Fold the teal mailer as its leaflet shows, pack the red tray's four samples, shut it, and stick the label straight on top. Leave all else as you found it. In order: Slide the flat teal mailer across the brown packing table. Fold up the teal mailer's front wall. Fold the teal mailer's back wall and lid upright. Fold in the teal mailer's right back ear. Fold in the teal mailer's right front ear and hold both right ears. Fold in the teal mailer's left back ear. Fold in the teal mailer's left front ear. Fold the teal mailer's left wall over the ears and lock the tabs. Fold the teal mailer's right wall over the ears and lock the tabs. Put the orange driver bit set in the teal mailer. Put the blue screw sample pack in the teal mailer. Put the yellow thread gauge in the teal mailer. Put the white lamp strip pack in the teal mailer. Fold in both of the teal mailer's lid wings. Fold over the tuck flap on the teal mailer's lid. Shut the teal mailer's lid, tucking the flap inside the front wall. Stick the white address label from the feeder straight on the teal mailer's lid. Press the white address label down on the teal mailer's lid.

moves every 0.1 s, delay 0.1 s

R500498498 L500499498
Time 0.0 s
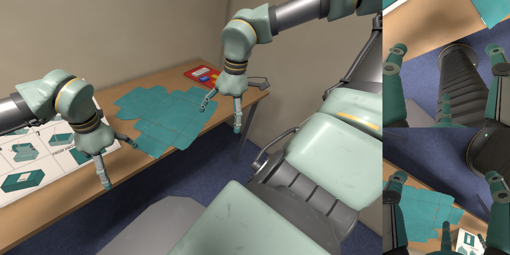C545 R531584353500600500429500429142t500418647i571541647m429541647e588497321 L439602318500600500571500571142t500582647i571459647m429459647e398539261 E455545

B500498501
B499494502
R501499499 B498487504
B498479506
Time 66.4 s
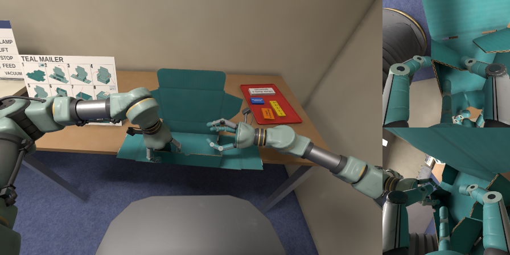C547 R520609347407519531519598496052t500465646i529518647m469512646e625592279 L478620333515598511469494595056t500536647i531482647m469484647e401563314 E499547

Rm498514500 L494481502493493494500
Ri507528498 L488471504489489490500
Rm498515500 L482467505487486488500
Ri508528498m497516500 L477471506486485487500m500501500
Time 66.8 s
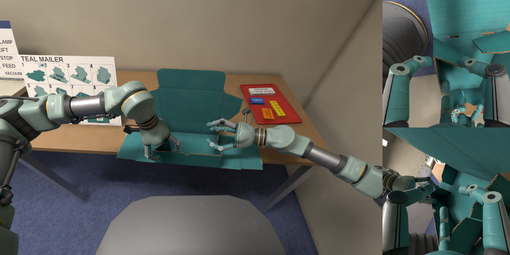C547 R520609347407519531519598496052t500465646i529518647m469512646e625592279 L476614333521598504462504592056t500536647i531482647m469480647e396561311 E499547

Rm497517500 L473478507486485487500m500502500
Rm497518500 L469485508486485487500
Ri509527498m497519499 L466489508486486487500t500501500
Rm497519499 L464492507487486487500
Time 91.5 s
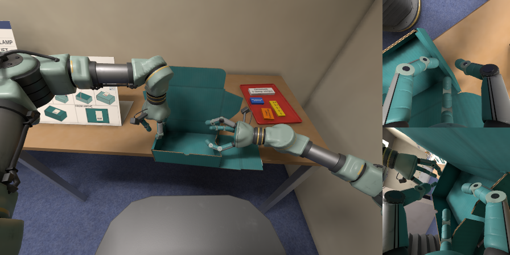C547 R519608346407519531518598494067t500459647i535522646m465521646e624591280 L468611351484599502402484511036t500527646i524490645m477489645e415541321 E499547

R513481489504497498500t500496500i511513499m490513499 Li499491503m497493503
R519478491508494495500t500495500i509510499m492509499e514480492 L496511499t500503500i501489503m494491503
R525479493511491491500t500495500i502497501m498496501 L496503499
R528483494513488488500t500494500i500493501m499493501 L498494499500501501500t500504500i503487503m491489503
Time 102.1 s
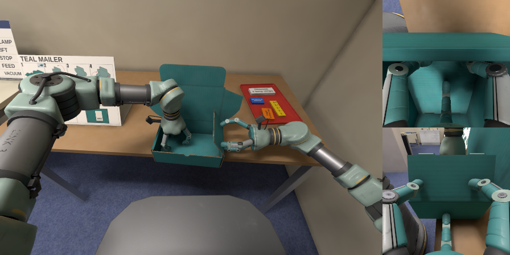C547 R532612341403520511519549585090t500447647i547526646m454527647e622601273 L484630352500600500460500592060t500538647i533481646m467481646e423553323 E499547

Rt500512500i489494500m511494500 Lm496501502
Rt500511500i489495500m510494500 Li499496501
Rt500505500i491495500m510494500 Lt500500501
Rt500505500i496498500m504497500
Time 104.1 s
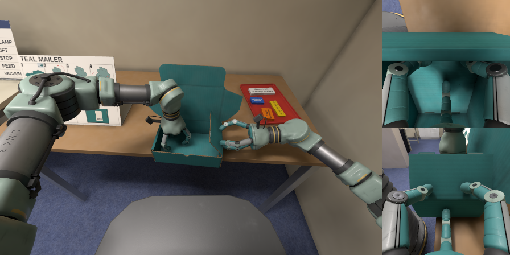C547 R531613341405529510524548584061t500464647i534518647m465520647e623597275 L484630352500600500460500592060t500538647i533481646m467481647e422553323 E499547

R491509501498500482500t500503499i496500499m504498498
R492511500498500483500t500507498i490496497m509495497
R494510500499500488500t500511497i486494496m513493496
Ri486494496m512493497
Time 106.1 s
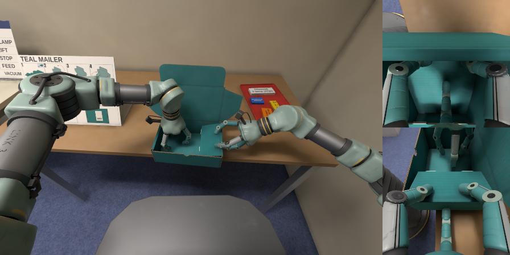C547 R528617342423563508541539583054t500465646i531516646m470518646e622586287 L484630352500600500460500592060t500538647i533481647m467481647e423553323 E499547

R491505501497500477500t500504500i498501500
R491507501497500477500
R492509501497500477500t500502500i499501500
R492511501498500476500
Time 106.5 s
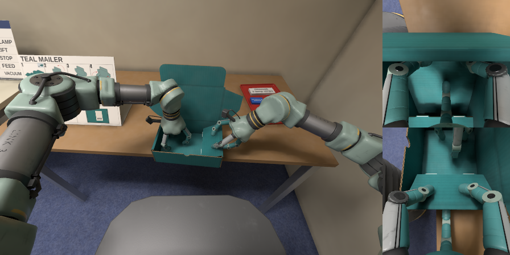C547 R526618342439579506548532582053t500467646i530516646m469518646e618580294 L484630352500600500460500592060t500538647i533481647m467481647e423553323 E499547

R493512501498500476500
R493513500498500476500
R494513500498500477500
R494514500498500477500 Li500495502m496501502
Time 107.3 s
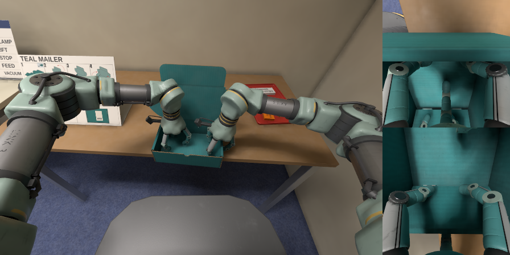C547 R524627342486599501559508581053t500468646i530517646m469518646e599568314 L485630352500600500460500592060t500538647i533481647m467481647e423553323 E499547

R502505500499500489500t500509498i489494497m512493497
R505501500500500494500t500509497i489494496m513493496
R506500499500500496500t500510497i489494496m514492495 Lm496501501
R506500500500500496500t500509498i490495497m514492496
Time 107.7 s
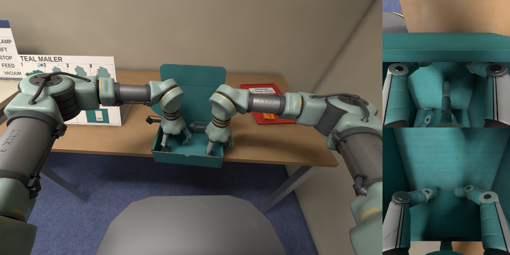C547 R525629342499600500559501580038t500475644i523512644m474515645e592564318 L485630352501600500460500592060t500538647i533481647m467481647e423553323 E499547

R506500500500500496500t500510497i489496496m514492495
R507500500499500496500t500510497i489496496m514492495
R508501500499500496500t500512496i487496496m516491493
R509501500499500496500t500513495i487496495m517490492 Li502497502
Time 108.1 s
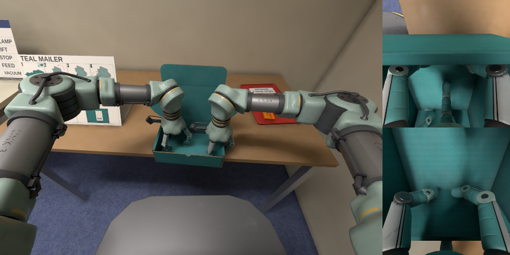C547 R527629342503600499559499581031t500477645i519506643m477514646e591562318 L485630352501600500460500592061t500538647i530479646m464480647e423553323 E499547

R509501499500500496500t500514495i487497495m518489492 Li504498502m499503501
R508501499500500496500t500514495i486497495m519487491 Lm500503501
Rt500515494i486497494m519487490 Lm502503501
Rt500515494i486497494m519486490 Li506499502
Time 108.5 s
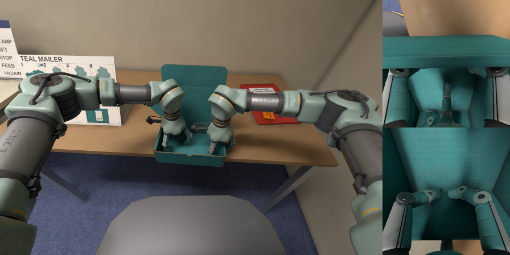C547 R528629341506600499559498581022t500481644i514503641m482514645e591562318 L485630351501600500460500592061t500538647i529479646m463480647e423553323 E499547

Rt500515494i486497494m519486489 Li507499502m503503501
Rt500514494i486497494m520485488 Li508500502m504503501
Rt500513494i487497494m521485487 Li508500502
Rt500512495i488497494m522485486 Li508500502m504503501
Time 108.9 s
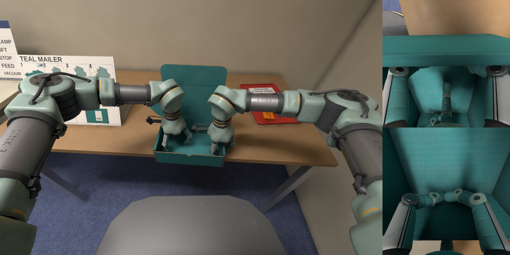C547 R529630341507600499559497580006t500490642i507500639m487510644e590561318 L485630351501600500460500592060t500538647i531480646m465481647e422553323 E499547

R498498500t500512494i487496492m522485485 Li508500502
Rt500513493i485495491m522485484 Li508500502m504503501
Rt500514493i484494490m523485484
Rt500507497i492497496m512492493 Li507500502m503502500
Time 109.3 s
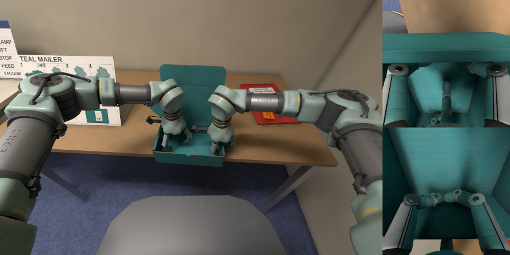C547 R529630341507600499559497580004t500491642i506500639m488509644e590561318 L485630351501600500460501592060t500538647i533481647m467482647e423553323 E499547

Rt500499500i500500499m501500500
Rt500498500i502501500m499501500
Rt500499499 Lm502501500
hold
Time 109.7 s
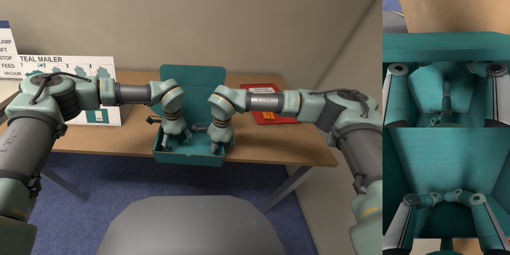C547 R529629342507600499559497580009t500489643i508501640m486511645e590561319 L485630351501600500460501592060t500538647i533481647m467482647e423553323 E499547

hold
Rt500492504i505506507m495500502 Lm503500500
hold
Ri503505506
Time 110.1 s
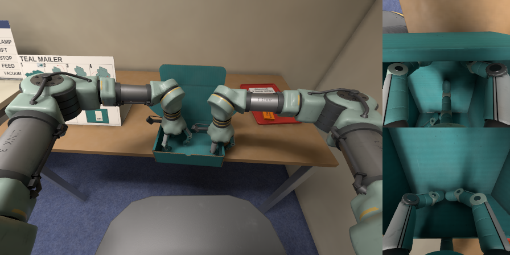C547 R529629341507600499559497581017t500483645i512505645m483511646e590561319 L485630351500600500460500592060t500538647i533481647m467482647e423553323 E499547

Ri498501502
Ri495498500 Li506500502
Ri494498499
Ri494497499 Li505500502
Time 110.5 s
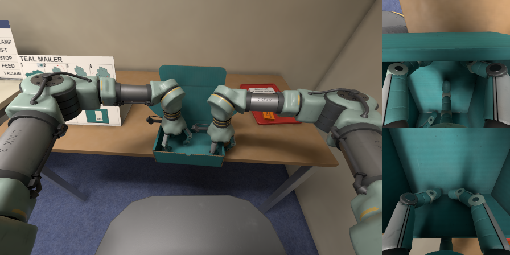C547 R529629342507600499559497581019t500481647i511505647m481511646e590561319 L485630351500600500460500592060t500538647i533481647m467482647e423553323 E499547

Ri494497499 Lm503499500
Ri494497499
Rt500506498i491496495m507496497
Rt500517492i478489484m521488489
Rt500526485i468483471m531482478
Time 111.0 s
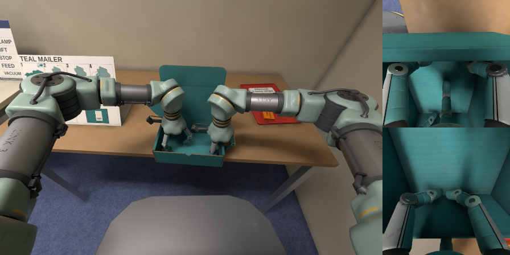C547 R529629342507600499559497581016t500482646i508503647m482510646e590561318 L485630351500600500460500592060t500538647i533481647m467482646e423553323 E499547

Rt500523485i468485470m531482476
Ri468485470
Rt500520487i468485471
hold
Lt500501500
hold
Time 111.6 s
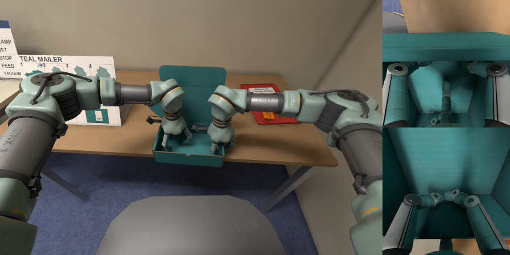C547 R529630341507600499559497581004t500491643i505499645m487507644e590561318 L485630351500600500460500592060t500538646i533481647m467481646e423553323 E499547

Li504501502
hold
L496508499t500503500i506500502m501498501
R499497499 L498502501i506499502m500497501
R499497501 L500495505t500503500
R502496511 L502494514t500501500i507500501
R505497522 L505494523m498499500
R507498531500499500500 L507495530501499500500t500499500i500500499m498501499
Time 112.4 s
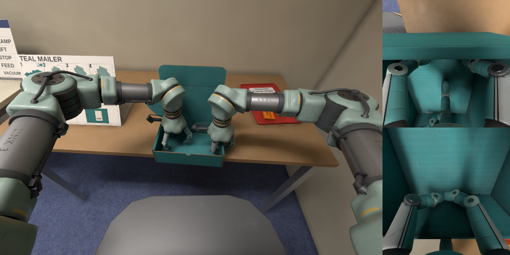C547 R529629342507600499559497581003t500491643i505499645m487507644e591561318 L485630353500600499460500592066t500541646i538480648m467479647e424552323 E499547

R508499534e490501504 L508496533i496500499
R508499535 L507498533i495500499m499501500
R507499534500499500500 L507499533501499500500
R507499534 L507499533
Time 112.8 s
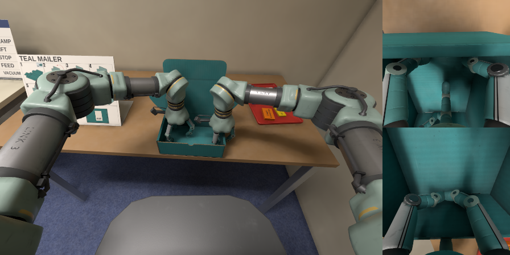C547 R532629353507600498559497581003t500491643i505499645m487507644e589560319 L488629363499600500459500591065t500540646i537480647m466480646e432552324 E499547

R507498533501498500500t500515491i475489480m523487484 L507499531501499500500
R505498523t500505497i491496494m509495495 L505498522
R503498512t500499500i501500500m499500500
Rt500498500i502501500m498501500
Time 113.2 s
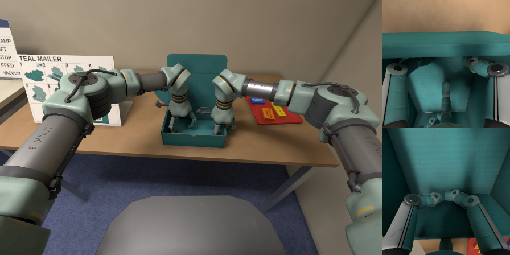C547 R534629364506600499557498582005t500490643i505499645m486507644e584559320 L490629374499600500458500591064t500540646i535480647m465480647e442554325 E499547

Rt500497500i502501500m498501500
Rt500497500i503502500m498502500
Rt500495502i511508501m495503501
Rt500494502i512511501m494504501
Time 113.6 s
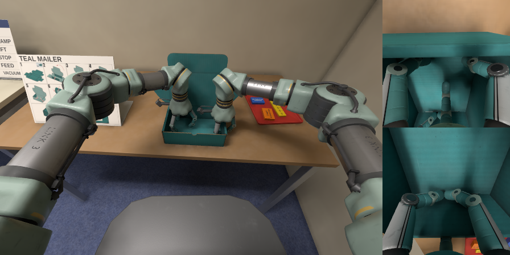C547 R534629365506600499557497582011t500486643i508500645m483509645e584559320 L490629375499600500458499591064t500540646i535480647m465480647e442554325 E499547

Rt500494502i509509501m496503501
Rt500496502m500500501
Rt500494502i504503501m500500501
R499497500500500499500
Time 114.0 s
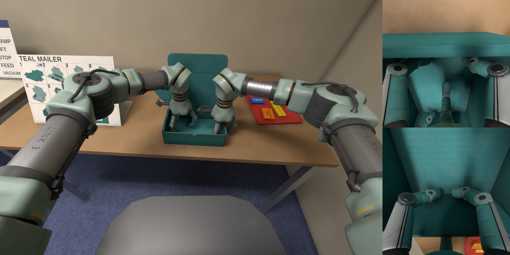C547 R534629365506600499557497582028t500479646i519511646m479512646e584559320 L490629375499600500458499591064t500540646i535480647m465480647e442554325 E499547

R499495501t500495500i504503500m498502500
R499492502500500498500m498502500
R499487502500500498500t500498500
R498471501500499495500
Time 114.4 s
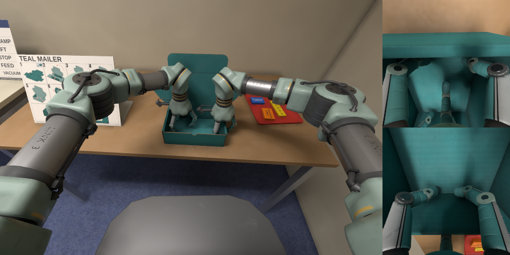C547 R534628365507600499557497582035t500474647i522513647m478513647e584558321 L490629375499600500458499591064t500540646i535480647m465480647e442554325 E499547

R498455500499499493500t500499500m499500500 L499496498
R501447499499499493500 L497480496
R505452498499499494500 L495462493
R510468498500499496500 L494448491
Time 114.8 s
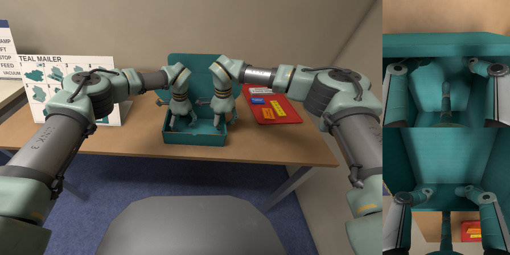C547 R535614366514599498556493583038t500473647i523514646m477513647e580546321 L490626374499600500458499591064t500540646i535480647m465480647e441550325 E499547

R513485498 L492444489
R511500498 L484452483
R506508499 L475462477
R501512499 L465473470
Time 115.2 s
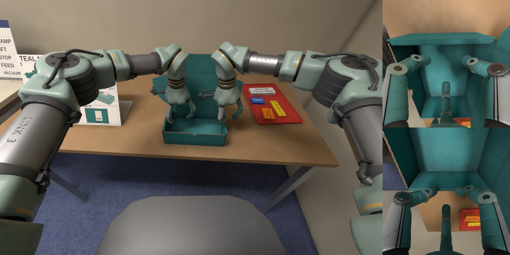C547 R538610366517599499555492583038t500473647i523514646m477513647e582543321 L487609371499600501458499591064t500540646i535480647m465480647e432539323 E499547

R500513499 L459479466
R500514499 L456483464
Ri501499501 L458485466
Ri502498502 L471489476
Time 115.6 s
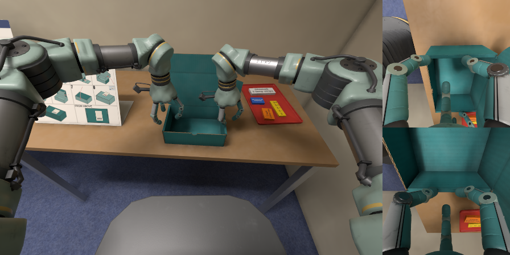C547 R538611367516599499555492583037t500474645i522515645m477513647e582544322 L474602361500600501458499591064t500540646i535480647m465480647e415534319 E499547

Rt500498502 L485494487499500500500
Rt500497502
Ri504497502
hold
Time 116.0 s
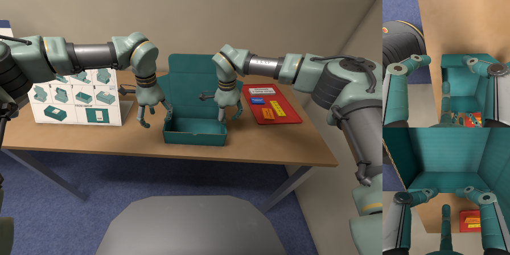C547 R538611367516599499555492583036t500474646i521515646m477513647e582544322 L468600356500600501458499591064t500540646i535480647m465480647e411533317 E499547

Rt500497502i505497502
hold
Rt500496503i506497503
L500499499
Ri507497503
hold
Rt500495502i508497502
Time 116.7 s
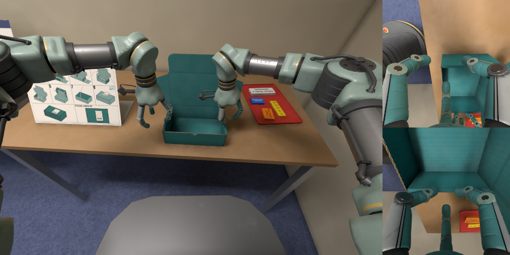C547 R538610367516599499555492583036t500474647i521513646m477513647e582544322 L468600356500600501458499591064t500540646i535480647m465480647e410533316 E499547

hold
Ri509497502
hold
R502508498t500492502i512499502m498501500
R502498498i513499502e498502501
R504490490501510502500t500491502i514500502e509502498
R506485476503528508500m499501500 L500499499
R508481466505545512500t500499499i504503500
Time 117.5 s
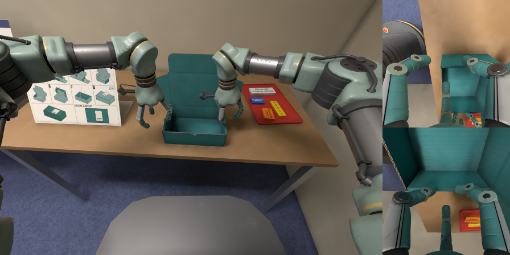C547 R539609365515599498559493580048t500466648i532512648m475514647e586545320 L468601355500600500458500591064t500540646i535480647m465480647e410533315 E499547

R509482463505555513500t500504498i494502499
R508485470505559510500i492502499
R505490480503560506500t500504499i493501499
R503493488501561502500t500502500i496500499e509516496
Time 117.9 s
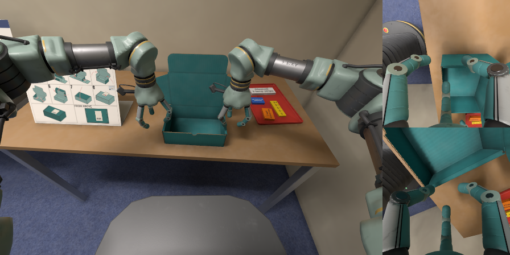C547 R541604355501600500595499531046t500469647i528515647m475515647e599549314 L468600355500600501458499591064t500540646i535480647m465480647e409533316 E499547

R501495492500561501500e502516499 Le502501501
R501495493499562500500e500516500 Le502501501
R501495493500562500500e499515500
R501495493500562500500
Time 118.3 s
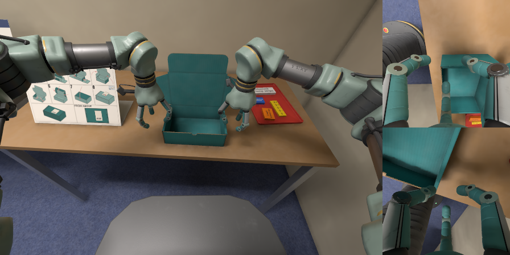C547 R541602352499600500593501463043t500470647i526515647m475515647e600554313 L468600355500600500458500591064t500540646i535480647m465480647e410533315 E499547

R501495494500561500500
R500497495500561500500
R500497496500561500500e496508502
R499497496500562500500e498504501
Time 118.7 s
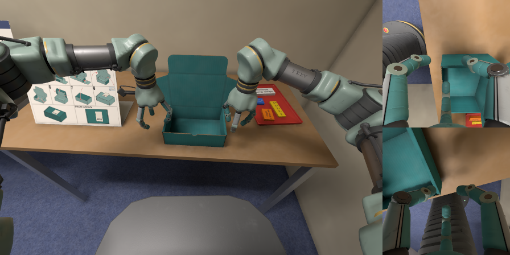C547 R542602350499600501547501412043t500470647i526515647m475515647e600559313 L468601355500600500458500591064t500540646i535480647m465480647e410533316 E499547

R500496496500562500500e499500501
R500496496500562500500e497498502
R500496497500561500500e498500501
R499497497500551500500e497497502
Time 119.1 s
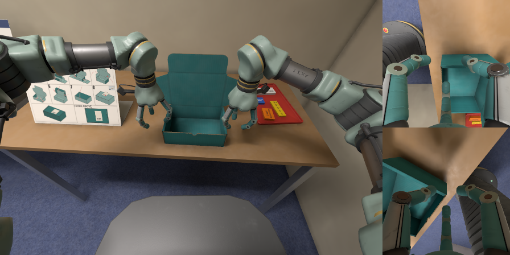C547 R542600349500600501478501402043t500470647i526515647m475515647e600558313 L468600355500600500458499591064t500540646i535480647m465480647e410532315 E499547

R499498498500532500500
hold
hold
R500498499
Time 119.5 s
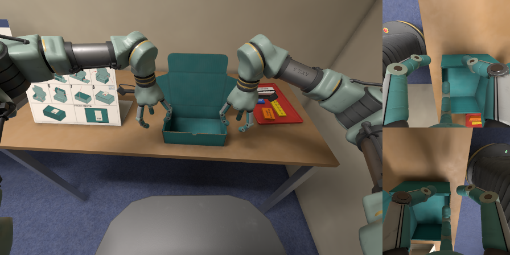C547 R542600349500600501445501417043t500470647i526515647m475515647e600557313 L468600355500600500458500591064t500540646i535480647m465480647e410532315 E499547

hold
hold
hold
R500498498
R501498498
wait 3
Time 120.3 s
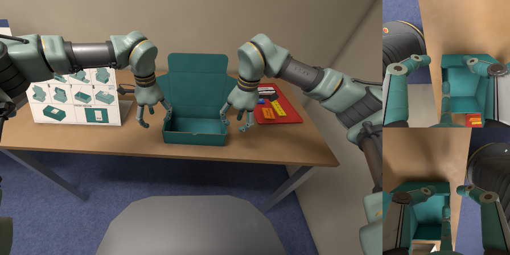C547 R542600349500600501444501417043t500470647i526515647m475515647e601557313 L468600355500600500458500591064t500540646i535480647m465480647e410532315 E499547

R512500500500501500500t500497500i502501500m497501500 L486500485500499500500t500501500i501499500m499500500
R524501502t500496500i503502500m496502500 L471501472500497500500
R534502503500502500500t500495500i504503500m495503500 L458502460500496500500
R536501503500502500500i503502500m497502500 L455502457500496500500
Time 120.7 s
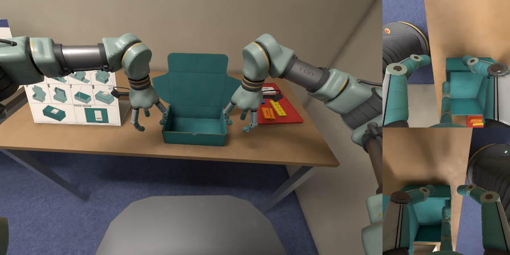C547 R546600349500600500444500417049t500467647i528516647m472516647e603557312 L462600350500600500456499590065t500540646i536480647m465480647e405532313 E499547

R536502503t500495500i505503500m496502500 L455502456499496499500
R537502503500502500500t500497500i503502500 L456502457499496500500
R537502504t500495500i505503500m495503500 L456502457499496500500e457503463
R537502504500502500500i503501500m497502500 L458502459499496500500e461502462
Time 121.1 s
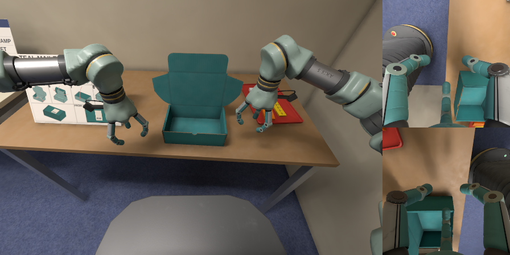C547 R559601351500600500442500419058t500463647i532519647m468518647e611556307 L447601337500600500452500588066t500541646i536479647m465480647e389534302 E499547

R537502504t500494500i505503500m495503500 L470501470
R537502503500502500500t500497500i503501500m497502500
R538502504t500494500i506503500m494503500
R538502505500502500500 L500499499
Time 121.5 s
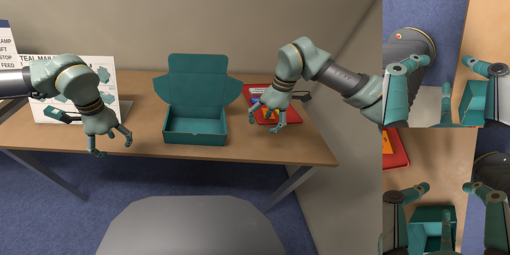C547 R573602353500600500440500420070t500457647i537521647m463521647e618556301 L438602328501600500450500586066t500541646i536479647m465480647e378535292 E499547

R538502504
R535502503
R524501501
R513500500501501499500
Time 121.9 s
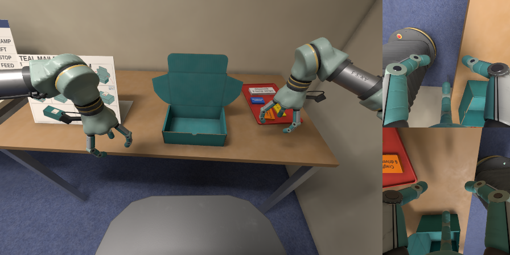C547 R584604354500600500439500421077t500454647i540523647m460523647e622556296 L438602328500600499450501586066t500541646i536479647m465480647e378535292 E499547

hold
hold
R500499499500500500500
hold
hold
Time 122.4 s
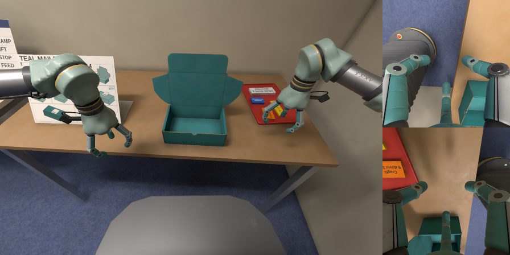C547 R585604354500600500439501421077t500454647i540523647m460523647e623556295 L438602328500600499450501586066t500541646i536479647m465480647e378535292 E499547

hold
hold
L499499498
hold
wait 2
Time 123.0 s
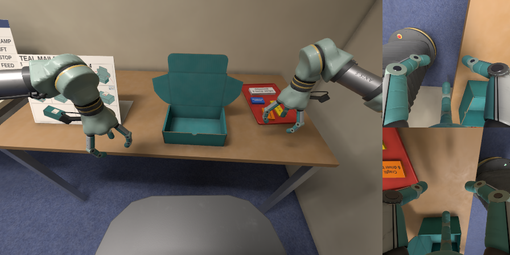C547 R585604354500600500439500421077t500454647i540523647m460523647e623556295 L438603327500600499450501586066t500541646i536479647m465480647e378535292 E499547

hold
B500495505
B501485513
L501498499 B503474524
R504500499 B504463533
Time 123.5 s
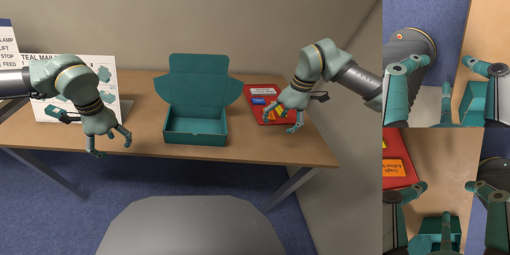C547 R586603354501600500439501421077t500454647i540523647m460523647e626556297 L438603328501600499450501586066t500541646i536479647m465480647e380535291 E500547

B505454542
B506446549
B508440555
B509435560
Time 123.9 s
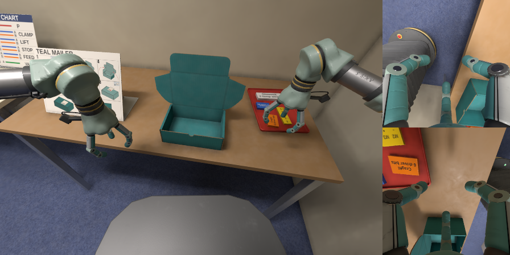C547 R585604354500600500439500421077t500454647i540523647m460523647e625556298 L438602328500600499450501586066t500541646i536479647m465480647e380534290 E499547

B509432563
B509431564
B509432563
B509435560
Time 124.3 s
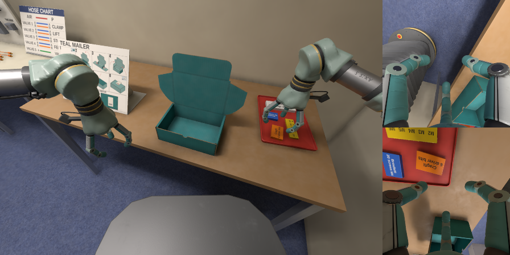C547 R585604354500600500439500421077t500454647i540523647m460523647e623556296 L438602328500600499450501586066t500541646i536479647m465480647e378535292 E499547

B508439556
B507445551
B505453544
B504462535
